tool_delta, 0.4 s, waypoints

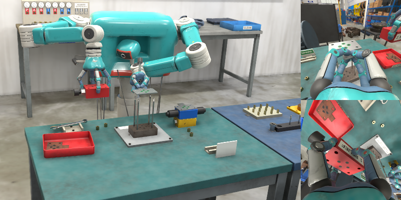R -194 489 1469, 6 98 -18, 93 1 36, 84, tips 0 -49 123, 11 0 123, 0 48 122, -54 0 123. L -18 509 1563, 4 7 -100, -71 -70 -8, 2, tips 0 7 121, 9 0 120, 0 -8 120, -8 0 121. Base. Camera 707, 2 34 94, 100 -5 0

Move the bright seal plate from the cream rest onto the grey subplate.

R500500498500500500485t500536490i461503463m507446473r546507487 L488489499500500500498t500474476i465503461m499530474r536504464 B500500500
